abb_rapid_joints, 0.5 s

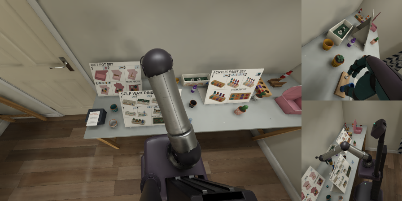R joints -26 46 -16 80 -27 69 118, 588 27 977, 0 -2 -100, -4 -100 2, 28, tips 15 25 124, 24 68 125, 7 69 125, -10 40 66, -21 39 60. Torso joints 716. Base. Camera 12 150 1589, 54 -4 -84, -6 -100 0
MoveAbsJ [-26.1,45.5,-16.5,80.0,-26.6,68.5,118.2], vmax, fine, tool0;
g_MoveTo 28.4;
Set_thumb [15.0,25.2,124.2];
Set_index [23.9,68.5,124.8];
Set_middle [6.6,68.7,124.9];
Set_ring [-9.9,40.5,65.8];
Set_little [-21.4,39.2,59.6];
Set_torso [716.5];
Set_base [0.0,0.0,0.0];

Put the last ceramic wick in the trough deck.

MoveAbsJ [-30.8,58.0,-15.1,72.7,-15.6,75.5,136.9], vmax, fine, tool0;
g_MoveTo 28.1;
Set_thumb [15.2,25.7,124.2];
Set_middle [6.6,68.8,124.8];
Set_ring [-10.0,40.4,65.9];
Set_little [-21.2,39.3,59.7];
